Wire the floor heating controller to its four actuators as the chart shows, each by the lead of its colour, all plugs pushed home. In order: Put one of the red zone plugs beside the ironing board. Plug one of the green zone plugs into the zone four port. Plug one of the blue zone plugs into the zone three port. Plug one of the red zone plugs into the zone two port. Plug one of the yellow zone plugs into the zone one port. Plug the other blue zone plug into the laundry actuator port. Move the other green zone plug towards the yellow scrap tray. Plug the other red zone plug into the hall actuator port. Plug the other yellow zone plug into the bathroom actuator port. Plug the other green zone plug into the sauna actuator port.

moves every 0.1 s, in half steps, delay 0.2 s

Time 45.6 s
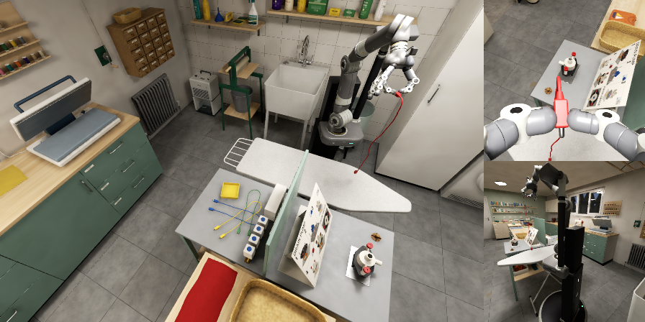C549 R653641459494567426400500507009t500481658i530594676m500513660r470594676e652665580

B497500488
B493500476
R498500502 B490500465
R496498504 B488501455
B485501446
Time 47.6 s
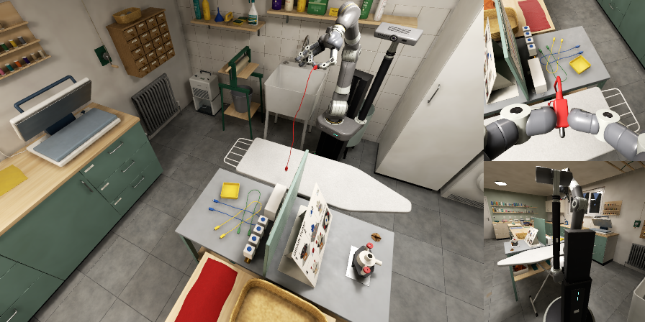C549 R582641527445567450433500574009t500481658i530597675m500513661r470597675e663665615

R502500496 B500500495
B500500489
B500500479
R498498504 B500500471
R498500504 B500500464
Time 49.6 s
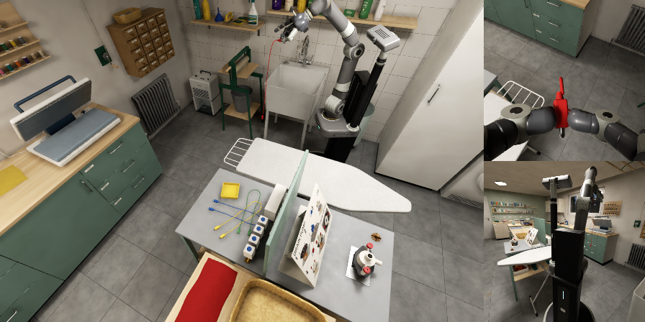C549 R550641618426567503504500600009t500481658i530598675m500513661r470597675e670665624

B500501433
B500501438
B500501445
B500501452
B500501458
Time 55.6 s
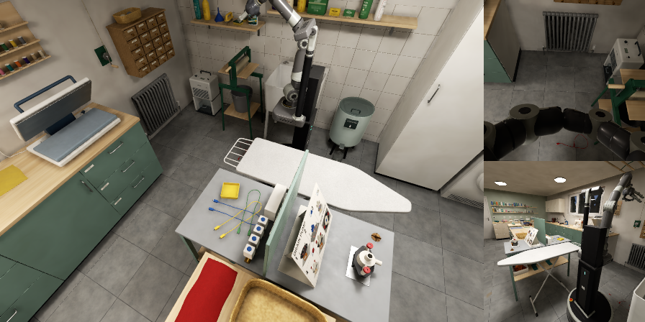C549 R487641710434567534546500589000t500488658i530613666m500506660r470613667e598665665

Ri500492505r500492505
Rt500502498i500492504r500492504
Ri500495502m500496497r500495502
Ri500497501r500497501
Rt500501498i500496502m500497497r500495502
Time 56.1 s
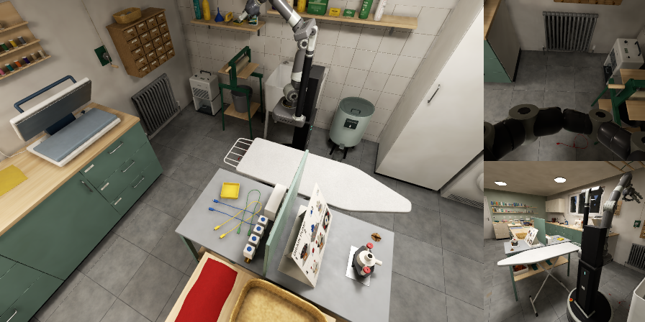C549 R487641710434567534546500589000t500488657i530600674m500506659r470600674e598665665

R500502500t500499500i500498501m500501500r500498501
R500508500t500498500i500504498r500505498e500508500
R500514500i500509495r500510495e498516500
R500522500t500499500i500511494r500511494e498524500
R500528500t500503498m500495497e500530500
R500534500t500507497i500501500m500491495r500501500e500536500
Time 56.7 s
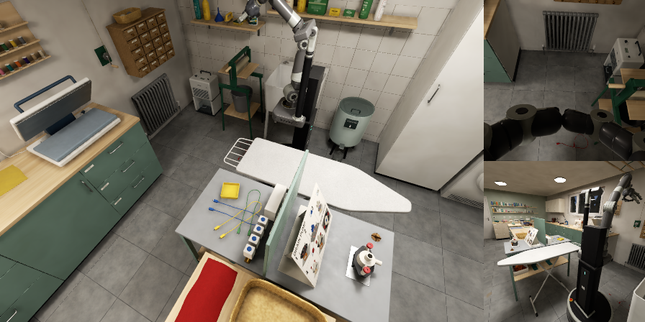C549 R487643710434567534546500589000t500486657i530600674m500508659r470601674e598667665

R500540500i500494503m500491495r500494503e502540500
R500546500t500503499i500492505m500496498r500492505e506542500
R500552500t500499501i500491504m500501501r500492504e510542500
R500546500i500498501r500498501e504540500
R500540500t500499500i500505497m500501500r500504497e500540500
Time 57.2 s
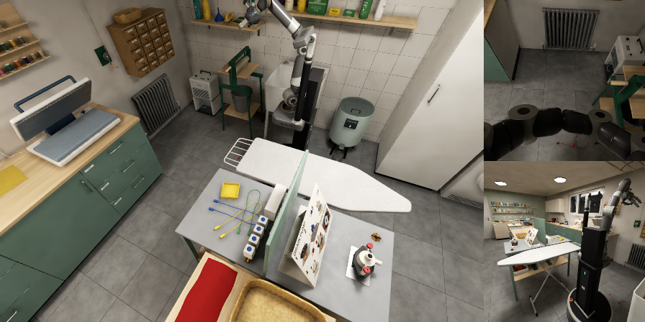C549 R487653710434567534546500589000t500487656i530602673m500506658r470602673e599677665

R500540500i500509495r500508495e500540500
R500540500t500501499i500510495m500497498r500509495e500540500
R500536500t500504498i500504498m500493496r500505498e498540500
R500538500t500506497i500497502m500491495r500497502e498540500
R500542500t500503499i500492505m500496498r500492505e500540500
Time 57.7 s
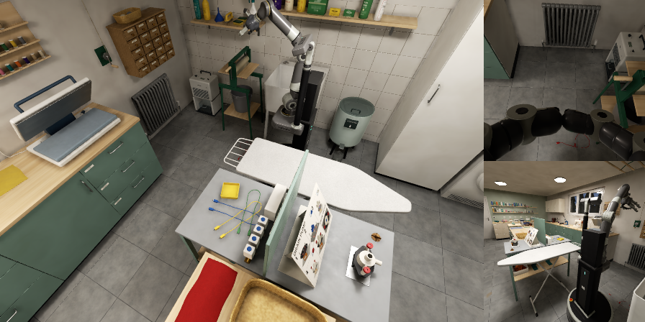C549 R487666710434567534546500589000t500486657i530606671m500507659r470605671e600688665

R500540500t500499501i500492504m500501501e500540500
R500540500i500498501r500498501e500540500
R500540500t500499500i500503498m500501500r500503498e500540500
R500538500i500507496r500506496e498540500
R502536500t500503498i500507496m500496497r500507496e498540500
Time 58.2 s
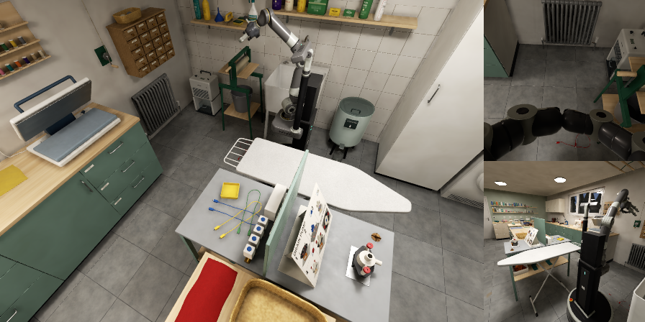C549 R487677710434567534546500589000t500486657i530600674m500507659r470601674e600700665

R500540500t500505497i500502499m500492495r500502499e500540500
R500542502t500506497i500496502m500491495r500495502e500540500
R500540500t500503499i500492505m500495498r500492505e498540500
R500540500t500499501i500492505m500501501r500492504e500540500
R500540500t500498501i500497501m500502501r500497502e500540500
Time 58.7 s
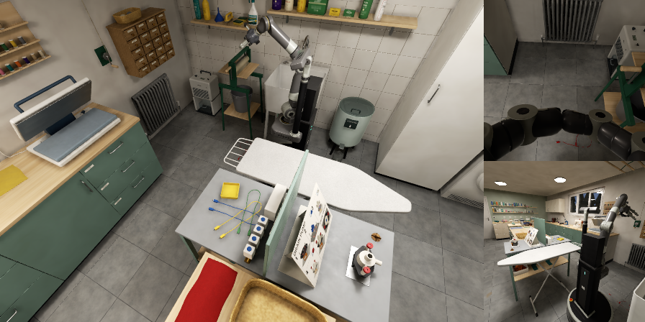C549 R487688710434567534546500589000t500487656i530606671m500506657r470605671e600711665

R500538500i500504497r500503498e498540500
R500540500i500508495r500508496e500540500
R500540500t500502499i500509495m500497498r500509495e500540500
R500540500t500505497i500503498m500492495r500504498e500540500
R500540500t500507497i500496502m500490495r500498501e500540500
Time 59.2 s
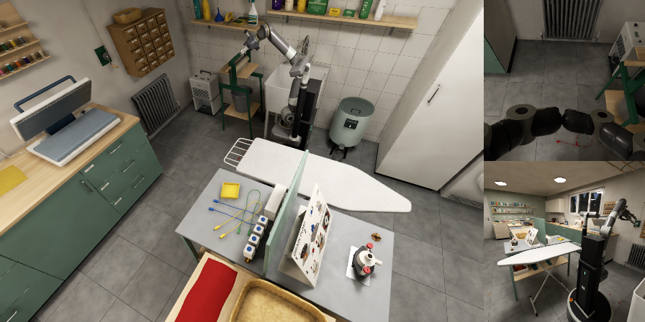C549 R487699710434567534546500589000t500485657i530603672m500508659r470602673e600722665

R500540500t500504498i500492505m500494497r500493504e500540500
R500540500t500500501i500492504m500501501r500492505e500540500
R500538500t500499500i500496502r500497502e498540500
R500538500t500499500i500503498m500501501r500502498e498540500
R500540500i500508496r500507495e500540500
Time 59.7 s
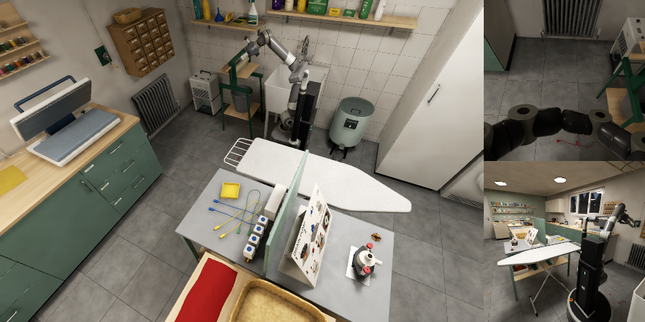C549 R487711710434567534546500589000t500487656i530600674m500506658r470601674e600733665

R500542500i500509495r500507495e500540500
R500540500t500503499i500507496m500496498r500506496e498540498
R500540500t500506497i500500499m500492495r500500501e500540500
R500538500i500494503m500491495r500494504e500540500
R502534500t500503499i500492505m500496498r500492505e494538500
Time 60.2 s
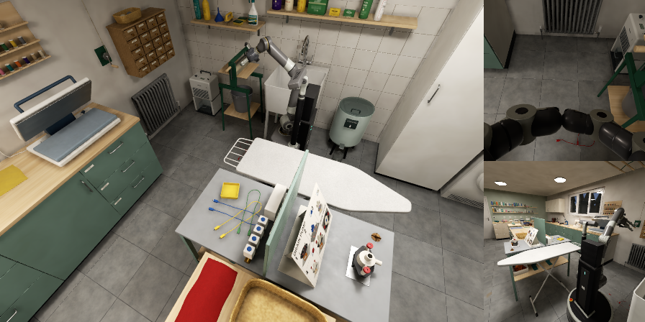C549 R487722710434567534546500589000t500486657i530607670m500507659r470607670e600745665

R500526500t500499501i500492504m500501501r500493504e486538499
R500520500i500498501r500499500e490528500
R500514500t500499500i500504498m500501500r500503498e498516500
Ri500508496r500507496
Rt500502498i500508495m500497498r500508495
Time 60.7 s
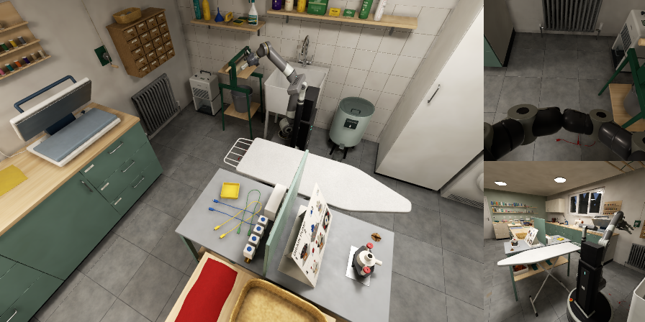C549 R487730710434567534546500589000t500486657i530599674m500507659r470600674e598755665

Rt500505497i500503498m500492495r500503498
R500502500t500506497i500496502m500491495r500496502
Rt500502499i500492505m500496498r500492505
R498502500t500499501i500492504m500501501r500492504
R484512507500498500500t500496501i500501500m500505501r500499500
